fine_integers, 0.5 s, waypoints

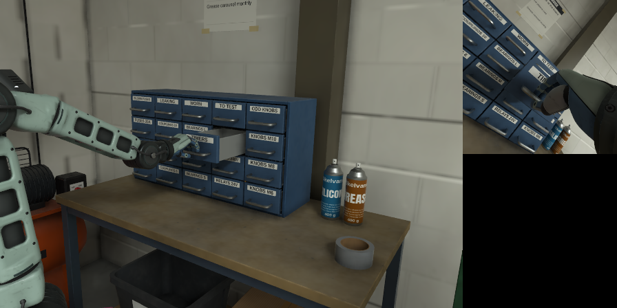R 617 350 1094, 55 55 -63, 44 44 78, 10, tips 13 32 104, 18 55 106, 4 55 106, -11 54 103, -22 50 92. Camera 542 -834 1363, 17 96 -22, 98 -17 2
61687,34985,109446,9813,23742,11391,995,1338,3209,10376,1839,5455,10613,416,5472,10636,-1068,5444,10254,-2238,5011,9189

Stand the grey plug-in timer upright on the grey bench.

60771,34037,111348,10048,23928,11409,5698,1237,521,10466,1779,7459,10480,305,7419,10492,-1073,7456,10254,-2366,7616,9125
